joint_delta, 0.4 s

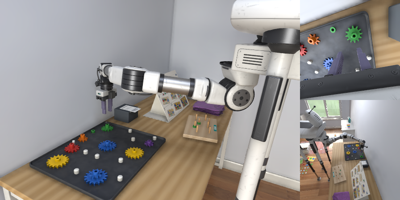R joints -41 96 97 73 82 85 142, 857 54 132, -1 0 -100, 12 -99 0, 36. Torso joints 634. Base. Camera 59 761 553, 56 -77 -32, -80 -60 5

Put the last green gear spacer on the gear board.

R556442523298522470631500
